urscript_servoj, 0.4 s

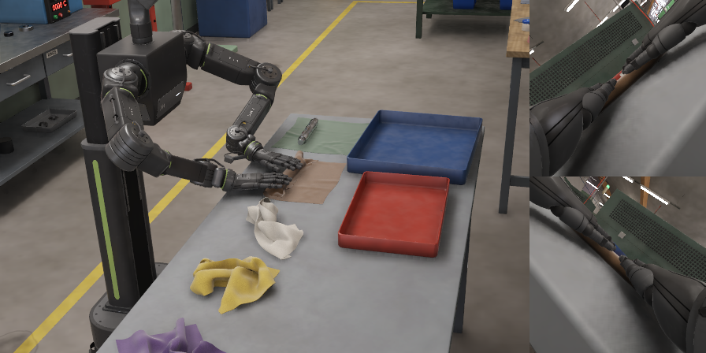R joints 74 62 -120 122 -35 -47 118, 483 -174 789, 49 22 -85, 81 26 53, 25, tips 46 87 62, 22 120 81, 3 129 86, -15 121 82, -34 105 70. L joints 67 19 -110 108 -14 -72 106, 490 -68 791, 49 -22 -84, -80 27 -54, 25, tips 47 -87 63, 23 -120 81, 4 -129 86, -15 -122 82, -33 -104 70. Torso joints 656. Base. Camera 1103 -1980 1757, -30 86 -43, 95 30 -5
servoj([1.2837, 1.0804, -2.0991, 2.1241, -0.6077, -0.8162, 2.0510]) # right
rq_move(177) # right
set_thumb([0.046, 0.087, 0.062]) # right
set_index([0.022, 0.120, 0.081]) # right
set_middle([0.003, 0.129, 0.086]) # right
set_ring([-0.015, 0.121, 0.082]) # right
set_little([-0.034, 0.105, 0.070]) # right
servoj([1.1741, 0.3288, -1.9285, 1.8832, -0.2499, -1.2519, 1.8438]) # left
rq_move(177) # left
set_thumb([0.047, -0.087, 0.063]) # left
set_index([0.023, -0.120, 0.081]) # left
set_middle([0.004, -0.129, 0.086]) # left
set_ring([-0.015, -0.122, 0.082]) # left
set_little([-0.033, -0.104, 0.070]) # left
set_torso([0.656])
set_base([0.000, 0.000, 0.0000])

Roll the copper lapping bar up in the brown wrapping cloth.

servoj([1.2939, 1.0554, -2.0776, 2.0705, -0.5820, -0.7786, 2.0569]) # right
rq_move(176) # right
set_thumb([0.046, 0.087, 0.063]) # right
set_index([0.022, 0.121, 0.081]) # right
set_middle([0.003, 0.129, 0.085]) # right
set_ring([-0.015, 0.121, 0.081]) # right
set_little([-0.034, 0.104, 0.071]) # right
servoj([1.1810, 0.3287, -1.9118, 1.8306, -0.2312, -1.1911, 1.8445]) # left
set_thumb([0.048, -0.087, 0.062]) # left
set_index([0.022, -0.120, 0.082]) # left
set_middle([0.004, -0.128, 0.086]) # left
set_ring([-0.014, -0.122, 0.082]) # left
set_little([-0.033, -0.100, 0.076]) # left
set_base([0.000, 0.000, 0.0001])
